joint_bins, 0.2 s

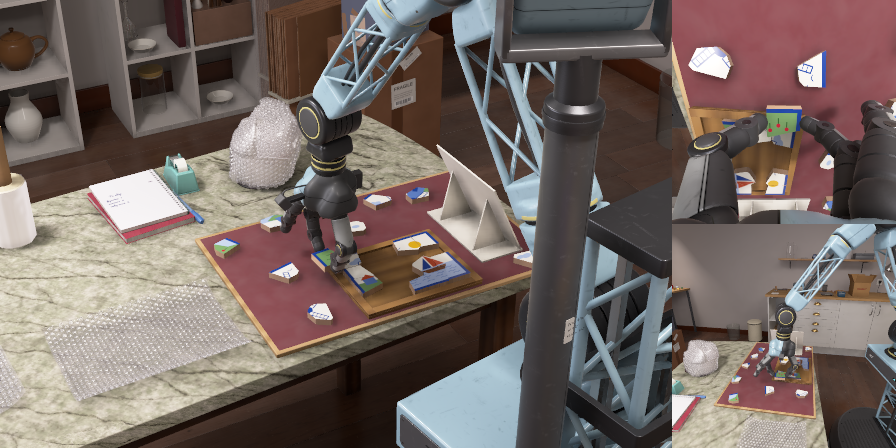R joints -2 25 1 119 -1 33 9, 634 29 825, 6 0 -100, 99 -10 6, 43, tips 0 -35 176, 30 106 171, 0 32 178, -30 110 169. Torso joints 371. Base. Camera -690 913 1878, 70 -48 -53, -57 -82 -2

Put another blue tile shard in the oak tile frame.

148 121 147 141 121 122 67 48 128 128 128 128 128 128 128 128 128 128 128 128 128 128 128 128
